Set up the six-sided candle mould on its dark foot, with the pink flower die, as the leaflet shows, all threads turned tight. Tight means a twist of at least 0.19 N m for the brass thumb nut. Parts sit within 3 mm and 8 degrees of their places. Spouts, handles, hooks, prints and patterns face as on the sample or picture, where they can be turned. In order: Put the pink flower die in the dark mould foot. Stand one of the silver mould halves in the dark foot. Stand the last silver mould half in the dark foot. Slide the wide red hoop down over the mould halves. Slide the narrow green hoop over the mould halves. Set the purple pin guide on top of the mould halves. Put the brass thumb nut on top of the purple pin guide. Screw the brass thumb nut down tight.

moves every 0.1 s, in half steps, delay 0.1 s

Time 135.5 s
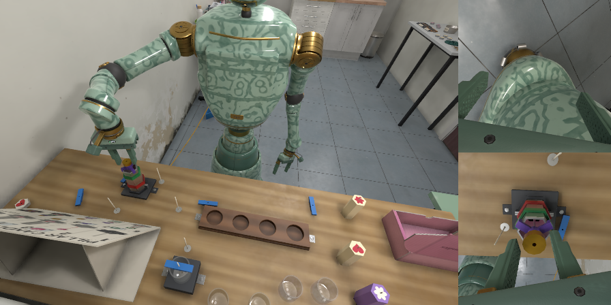C546 R420632365499600500404499472038e397593432 L586763460474590465422459452110e588643493

R500500500500436500500
R500500500500466500500
hold
R500498500
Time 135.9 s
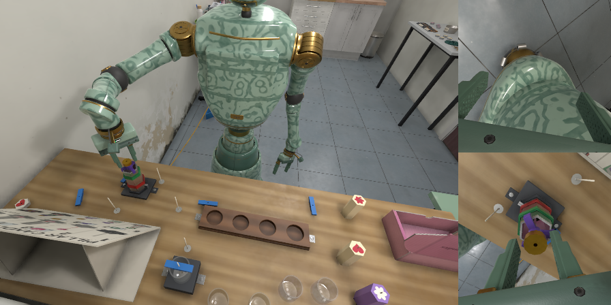C546 R420632365500600500422500437038e398595432 L586763460474590465422459452110e588643493

R500498500500500500500
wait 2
R498500502502508500500
R498502502502514500479
hold
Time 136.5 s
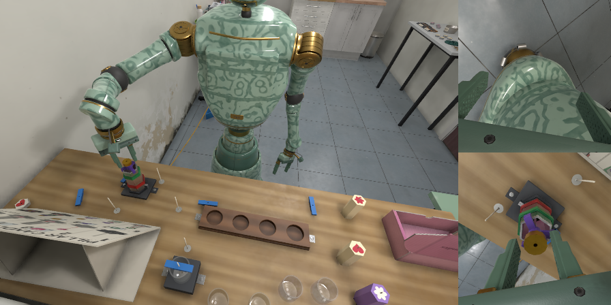C546 R420632365500600501421500439038e398594432 L586763460474590465422459452110e588643493

hold
hold
R502500500500504500500
R502500500500524500500
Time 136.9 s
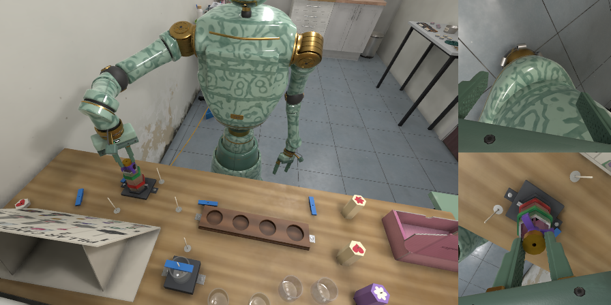C546 R420633365499600501418500442026e398594432 L586763460474590465422459452110e588643493

R502500500500548500500
R500500500500576500500
R500500500500598500500
R500500500500606502500
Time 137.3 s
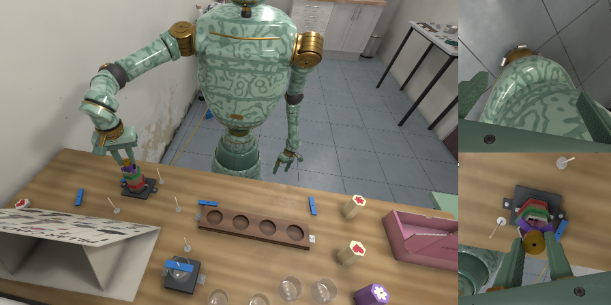C546 R420633365500600501402500482026e397592432 L586763460474590465422459452110e588643493

R500500500500608502500
R500500500500608502500
R498500500500610502500
R498500500500610502500
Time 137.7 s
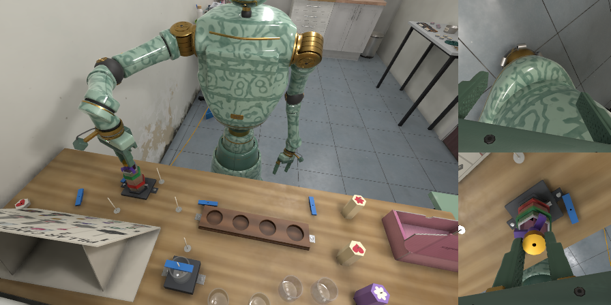C546 R420633365500600501426500568026e396586432 L586763460474590465422459452110e588643493

R498500500500608502500
R498500500500608502500
R496500500500610502500
R496500502500610502500
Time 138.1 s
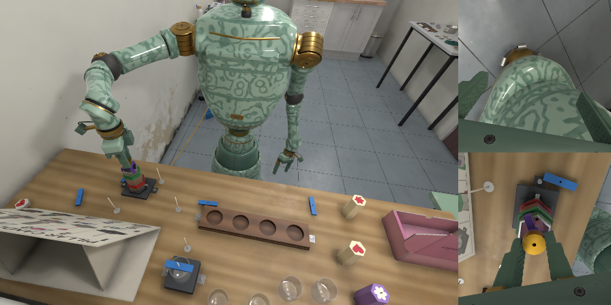C546 R420633365500600500499500600026e395582432 L586763460474590465422459452110e588643493

R496498502502610502500
R496498502502610502500
R498498504502610502500
R498498504502610500500
